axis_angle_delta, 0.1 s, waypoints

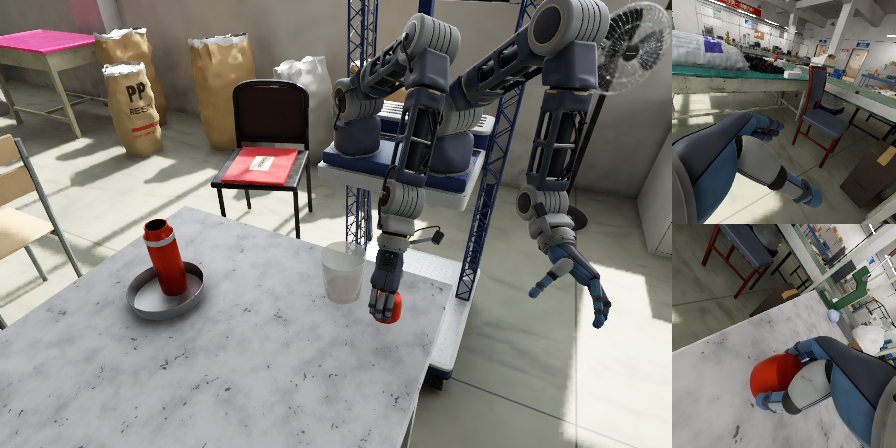R 705 156 77, 0 0 -100, 99 11 0, 50, tips 14 8 105, 17 70 105, 2 72 105, -10 66 102. L 671 456 175, 85 -17 -50, -19 -98 0, 81, tips 13 12 103, 18 -91 104, 3 -90 105, -10 -91 102. Camera 1279 317 690, -74 -36 -57, -43 90 -1

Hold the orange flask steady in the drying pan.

right position: 2.8 -3.8 2.4; rotation: 0.40 0.21 -0.89 0.5; gripper: 3.6; thumb: 0.0 4.0 -1.2; index: -0.1 -2.5 -0.5; middle: 0.2 -1.4 -0.2; ring: 0.0 -0.5 -0.1
left position: 2.6 -4.4 0.4; rotation: -0.21 -0.06 -0.98 6.1; thumb: 0.0 0.0 0.1; index: 0.0 0.0 0.0; middle: 0.0 0.1 0.0; ring: 0.0 0.0 0.0
